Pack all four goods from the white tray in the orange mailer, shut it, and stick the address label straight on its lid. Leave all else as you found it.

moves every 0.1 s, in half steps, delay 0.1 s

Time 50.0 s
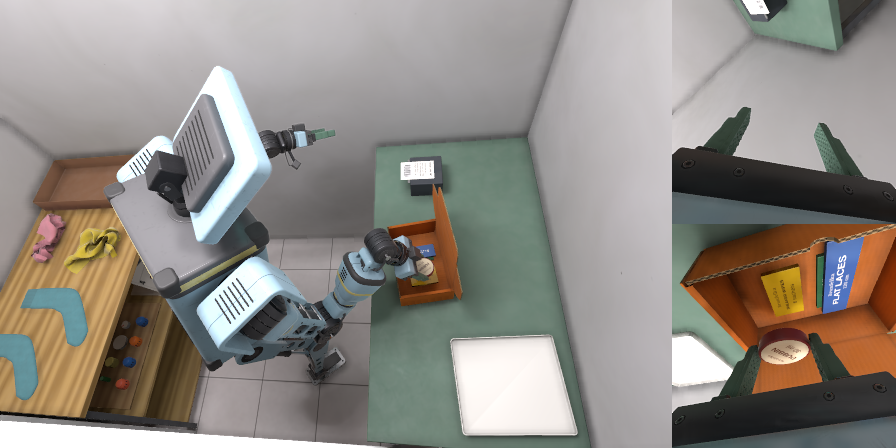C559 R513784370548587504490501600060e436783332 L445751485585533541447555565079e336777450

R499504509
hold
hold
R502512499501498502500
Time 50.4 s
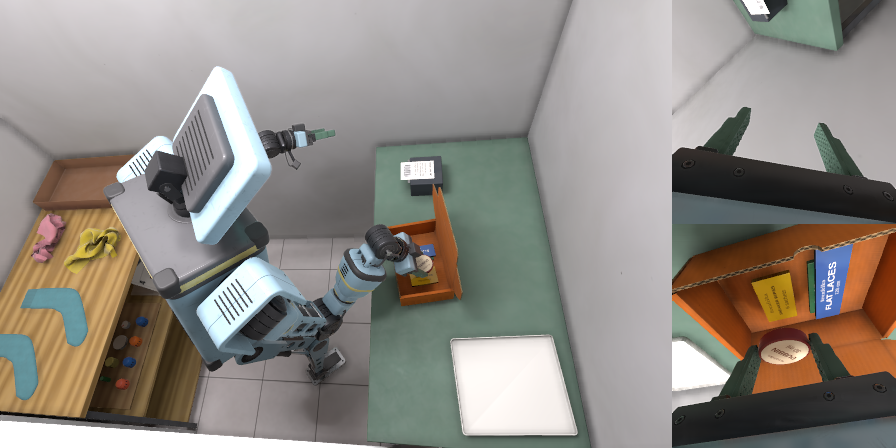C559 R513784371548587504490500600060e436783333 L445751485585533541447555565079e336777450

R502528499
R501544497503498501500
R499556498
R500560500
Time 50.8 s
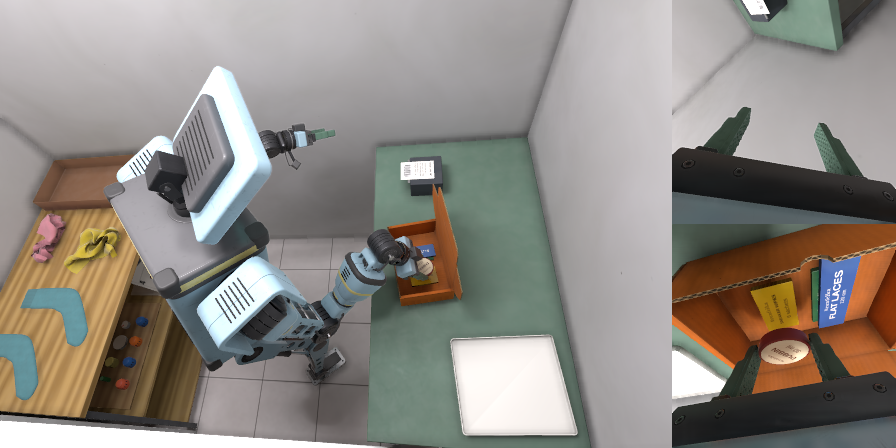C559 R513793371547588506489499599060e432784330 L445751485585533541447555565079e336777450

R500558500
R500544500
R500528500
R500514500
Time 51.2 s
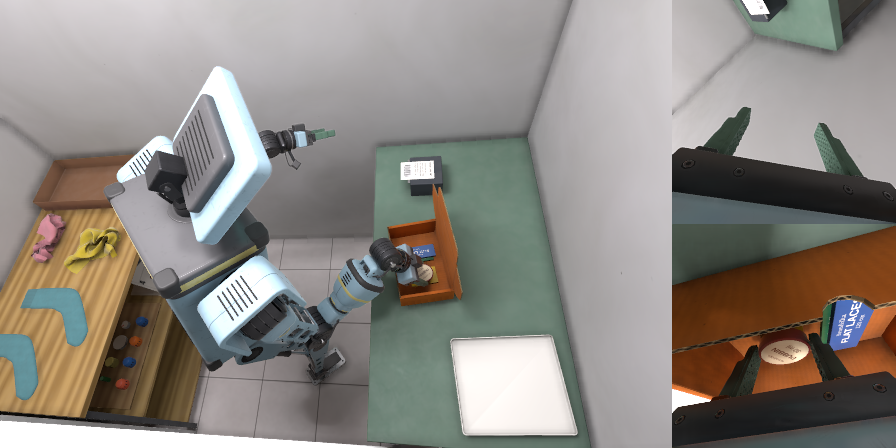C559 R513802371547588506489499599060e429785327 L445751485585533541447555565079e336777450

R500510500500500500512
hold
hold
hold
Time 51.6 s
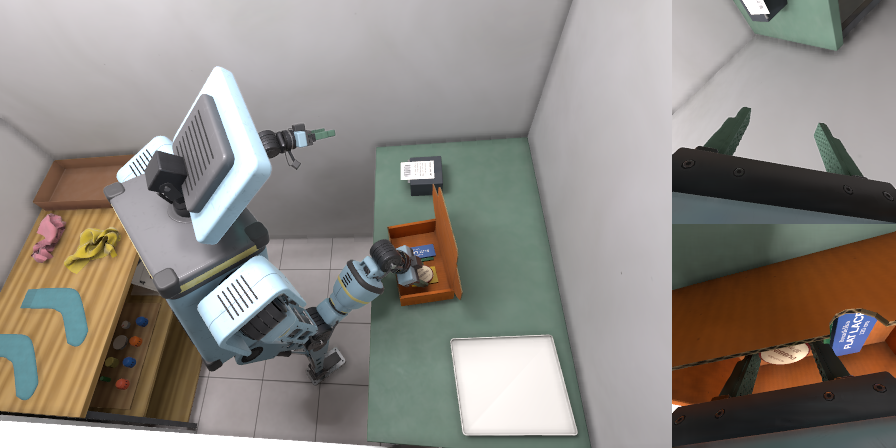C559 R513804371547588506489499599060e428785327 L445751485585533541447555565079e336777450

hold
hold
hold
hold
R499478503
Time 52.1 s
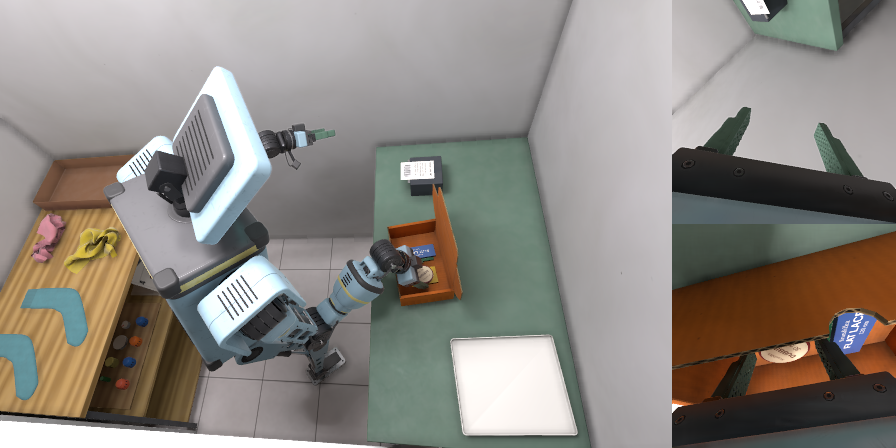C559 R513803371547588506489499599072e428785327 L445751485585533541447555565079e336777450

R497452509499498498500
R495428523503492495500
R494420533506486492500
R495430537508478487500
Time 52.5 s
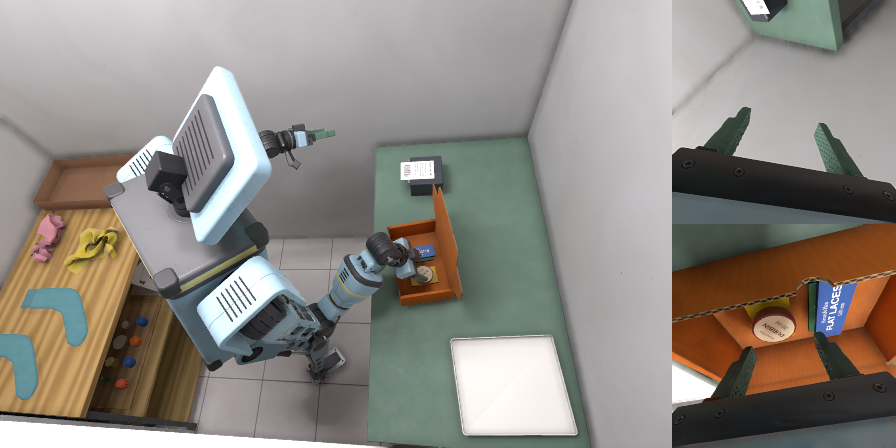C559 R512790375550586511483498599072e432784331 L445751485585533541447555565079e336777450

R493450538510472484500
R493464538512470484500
R493468538512470484500
R492472540512470486500
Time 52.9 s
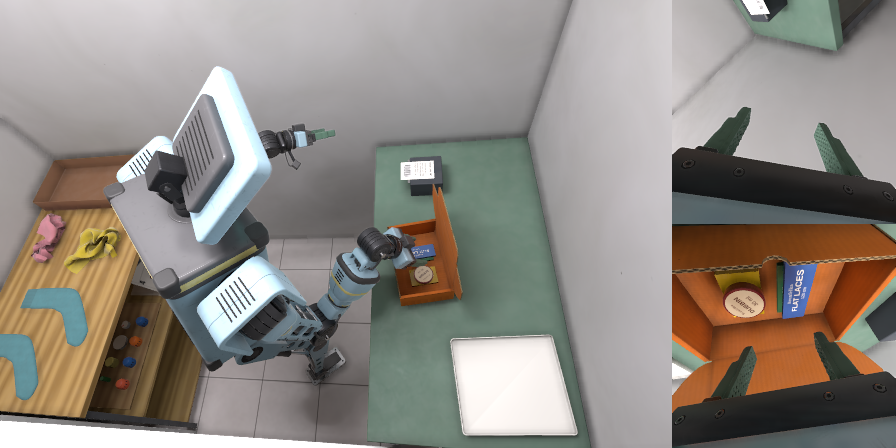C559 R511780383556578529462493592072e432784328 L445751485585533541447555565079e336777450

R490474543514470485500
R489476545514470483500
R488476548512470484503
R488476548512470486500
